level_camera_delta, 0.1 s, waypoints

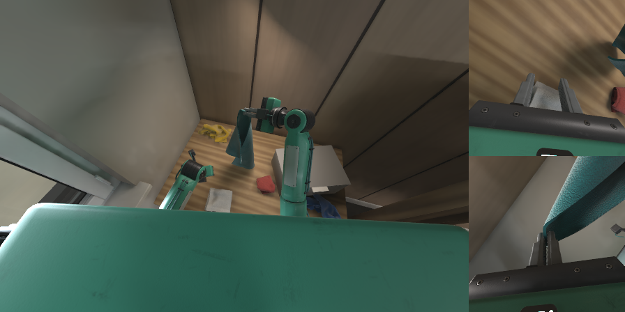R 49 420 461, -70 38 61, -20 71 -68, 4. L -146 742 352, 7 92 37, 98 -13 14, 40. Base. Head 3 58. Camera 1702, 0 85 53, 100 0 0

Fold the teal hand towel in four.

R500501501500500499502 L500501500500500500500 E499500
